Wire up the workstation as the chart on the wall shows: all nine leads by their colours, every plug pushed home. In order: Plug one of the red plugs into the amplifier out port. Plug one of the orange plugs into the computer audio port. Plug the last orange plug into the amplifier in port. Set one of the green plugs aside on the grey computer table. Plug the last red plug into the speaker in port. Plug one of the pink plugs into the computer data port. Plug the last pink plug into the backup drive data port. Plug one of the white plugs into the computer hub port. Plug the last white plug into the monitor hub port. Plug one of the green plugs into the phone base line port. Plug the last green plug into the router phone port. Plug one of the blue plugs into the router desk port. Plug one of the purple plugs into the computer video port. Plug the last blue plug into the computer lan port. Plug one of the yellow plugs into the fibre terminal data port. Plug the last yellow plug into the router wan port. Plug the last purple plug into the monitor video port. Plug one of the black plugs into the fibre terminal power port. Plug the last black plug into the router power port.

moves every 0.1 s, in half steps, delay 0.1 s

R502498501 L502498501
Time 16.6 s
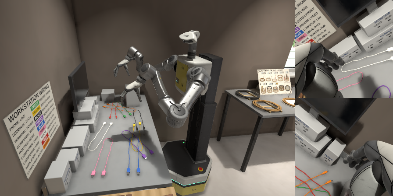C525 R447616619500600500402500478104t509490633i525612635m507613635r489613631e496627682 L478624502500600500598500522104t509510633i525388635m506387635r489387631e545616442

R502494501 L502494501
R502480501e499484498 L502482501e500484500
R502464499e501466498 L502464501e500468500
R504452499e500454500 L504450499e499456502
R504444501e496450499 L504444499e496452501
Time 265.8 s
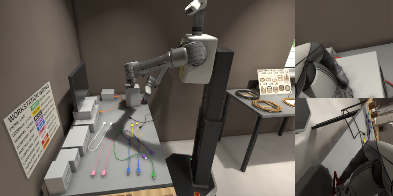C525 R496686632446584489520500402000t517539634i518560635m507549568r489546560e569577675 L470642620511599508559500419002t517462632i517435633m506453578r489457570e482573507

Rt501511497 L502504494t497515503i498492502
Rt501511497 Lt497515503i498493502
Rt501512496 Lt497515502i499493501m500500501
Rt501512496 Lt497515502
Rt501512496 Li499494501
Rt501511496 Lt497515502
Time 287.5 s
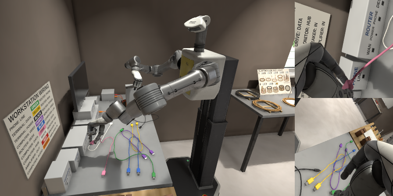C525 R482627559477597488547500412012t515531634i516571635m507546580r489543571e530612645 L428655441478584450592500460005t516464634i518435636m507451568r489453560e507569393

R478486424506480489500 L492450605502548500500t503476491e478464528
R480492424506480491500 L492466611502550500500t503477491i497525489
R480496424506482491500 L492480615500550500500t504476491i504524490
R481496428506484491500 L491494610500548500500
R481496435506488493500 L493504601502544500500e471508547
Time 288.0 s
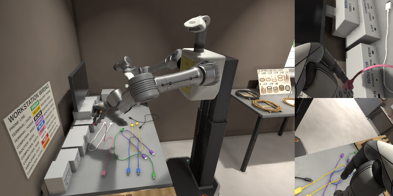C525 R475625539489599492562500422012t515531634i516571635m507546580r489543571e504611626 L425645471458583464565500424004t516463634i519435636m507451568r489453560e501561400

R486498444503490497500 L494510585502536500500
R491498455502492498500 L496514565502528498500
R496498472 L499510543502518498500
R499498487 L502504519502508500500
R503496497498500500500 Lt504479492i499521491
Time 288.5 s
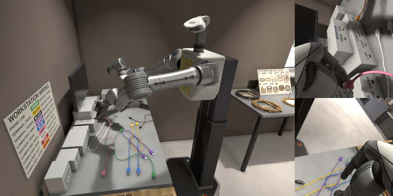C525 R472625527493600495568500427012t515531634i516571635m507546580r489543571e493610611 L422648489451584476544500410004t516463634i521435636m507451568r489453560e496563411

Lt504487496i498514495
Lt504490497i499511496
L500500498t504489497i501510497
Lt504489497
Lt505489497
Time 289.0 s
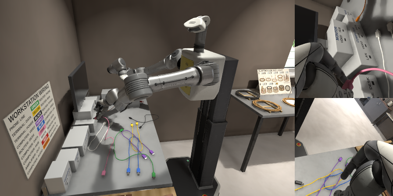C525 R472625527494600494568500427012t515531634i516571635m507546580r489543571e493610611 L422648489451584477544500410005t516464634i517434635m507451568r489453560e496564410

Lt505489497
Lt505489497 B500499500
Lt505489497 B500492500
Lt505489497 B500480500
R501500506 Lt505489497 B501466500
Lt505489497 B501455500
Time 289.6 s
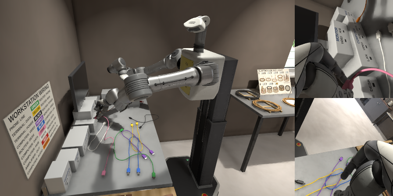C525 R472624530494600494568500427012t515531634i516571635m507546580r489543571e492610615 L422648492451584477543501410005t516464634i517434635m507451568r489453560e495564414

Lt505489497 B501447500
Lt505489497 B500442499
Lt505489497 B500441499
Lt505489497 B501443500
Lt505489497 B501448500
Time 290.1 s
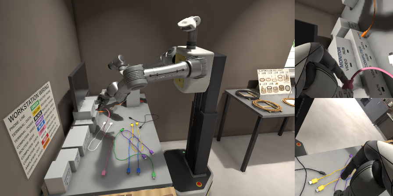C525 R467625560494600494568500427012t515531634i516571635m507546580r489543571e488610644 L417648522451584477543500410005t516464634i517434635m507451568r489453560e491564443

Lt505489497 B501457500
Lt505489497 B500468500
Lt505489497 B500481499
Lt505489497
Lt505489497
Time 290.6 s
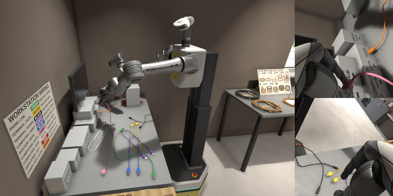C525 R464625581494600493568499427012t515531634i516571635m507546580r489543571e485610664 L414648543451584476543500410005t516464634i517434635m507451568r489453560e488564463

Lt505489497
Lt505489497
Lt505489497
Lt505489497
Lt505489497
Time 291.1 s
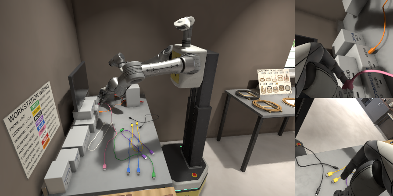C525 R464625580494600494568500427012t515531634i516571635m507546580r489543571e485610665 L414648542451584477543500410005t516464634i517434635m507451568r489453560e487564463

Lt505489497
Lt505489497
Lt505489497
Lt505489497
Lt505489497
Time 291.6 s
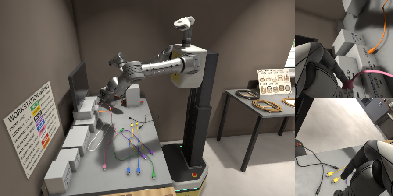C525 R464625580494600494568500427012t515531634i516571635m507546580r489543571e485610665 L414648542451584477543500410005t516464634i517434635m507451568r489453560e487564463

Lt505489497
Lt505489497
L503502505500504500500t505489497
L502512519500510500500t505489497
L499528535500518500500t505489497
L497548553500526500500t505489497
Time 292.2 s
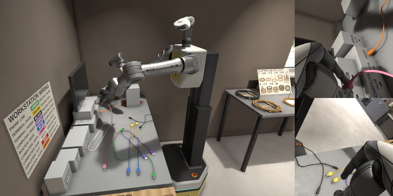C525 R464625580494600494568500427012t515531634i516571635m507546580r489543571e485610665 L414649544450584478540500408005t516464634i517434635m507451568r489453560e487565464

L495560560500528502500t505487496i502513496
L496562556500526502500t505484495i503516495
L497554544500520500500t505482494i503519493
L499544535502514500500t505479493i503521492
L501530523502510500500t506477492i504523491
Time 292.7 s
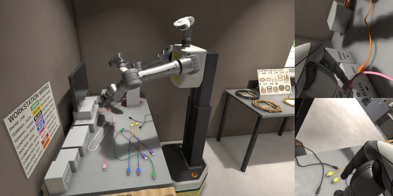C525 R464625580494600494568500427012t515531634i516571635m507546580r489543571e485610664 L412666560446584490517499402005t516464634i517434635m507451568r489453560e484580477

L502512509t506476491i505524490
Lt505478492i504523491
Lt505486495i499517494
Lt505491497i496512495
Lt505490497i500511496
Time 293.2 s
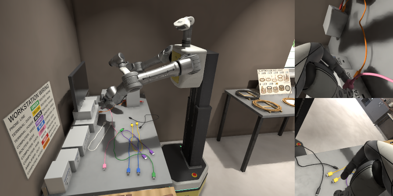C525 R464625580494600494568500427012t515531634i516571635m507546580r489543571e485610665 L412669562446584492514500401005t516463634i518434635m507451568r489453560e484582478

Lt505489497i501510497
Lt505488497
Lt505489497
Lt505489497
L500506500502498500500t505490497
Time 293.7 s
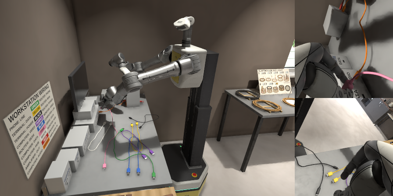C525 R464625580494600494568500427012t515531634i516571635m507546580r489543571e485610665 L412669562446584492514500401005t516464634i517434635m507451568r489453560e484582478

L495530497510496502500t505490497
L493548496516492503500t505490497
L491554492518490504500t505487496i502514495
L493550492516492503500t506484495i503516494
L495542495511494504500t506482494i503519493
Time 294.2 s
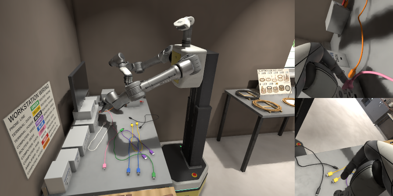C525 R464625580494600494568500427012t515531634i516571635m507546580r489543571e485610665 L410678562445584497519509402005t516464634i517434635m507451568r489453560e489599477

L497532495509494504500t506479493i503521493
L497520497t506477491i504523491
L497508497503498503500t506476491i504524491
Lt506481494i503519493
Lt506484495i503517494
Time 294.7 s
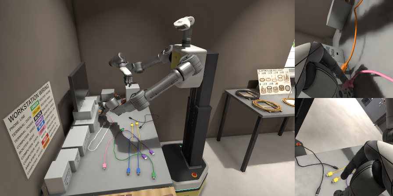C525 R464625580494600494568500427012t515531634i516571635m507546580r489543571e485610665 L408685561444583501523517404004t516463634i517434635m507451568r489453560e496613479

Lt505490497i501511497
Lt505490497
Lt505490497
Lt505490497i502512496
Lt505490497
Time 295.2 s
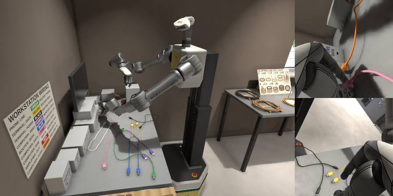C525 R464625580494600494568500427012t515531634i516571635m507546580r489543571e485610664 L408686561444583501523517404005t516463634i516433636m507451568r489453560e496613479

L504496501t505490497
Lt505490497
Lt505490497
Lt505489497
Lt505489497
L502498500492506498500t505489497
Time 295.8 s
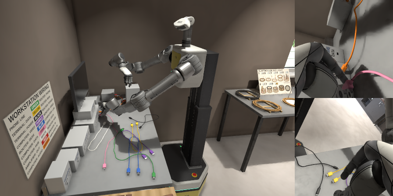C525 R464625580494600494568500427012t515531634i516571635m507546580r489543571e485610665 L408685562444583501523517404005t516464634i517434635m507451568r489453560e496613479

L503500503482512496500t505489497
L502500502479512493500t506487496i502513496
L502500502481510494500t506484495i503516495
L500498500488506498500t506482494i503518493
L498496498t506479493i503521492
